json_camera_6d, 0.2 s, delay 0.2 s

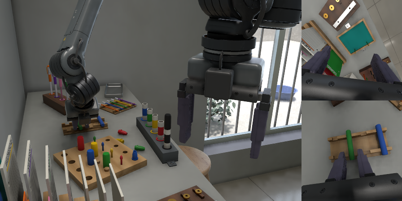R -234 78 976, -23 54 81, 93 -12 35, 28. L 101 58 436, -1 94 34, 90 15 -40, 94. Base. Camera 442, 1 -94 -34
{"right": {"position": [-0.234, 0.078, 0.976], "rotation": [-0.291, -0.833, 0.472, 0.928, -0.125, 0.352], "gripper": 0.028}, "left": {"position": [0.101, 0.058, 0.436], "rotation": [0.430, -0.306, 0.849, 0.903, 0.151, -0.402], "gripper": 0.094}, "base": [0.000, 0.000, 0.000]}

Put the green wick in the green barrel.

{"right": {"position": [-0.234, 0.084, 0.978], "rotation": [-0.291, -0.832, 0.473, 0.927, -0.123, 0.354], "gripper": 0.028}, "left": {"position": [0.101, 0.058, 0.436], "rotation": [0.430, -0.306, 0.849, 0.903, 0.152, -0.402], "gripper": 0.094}, "base": [0.000, 0.000, 0.000]}
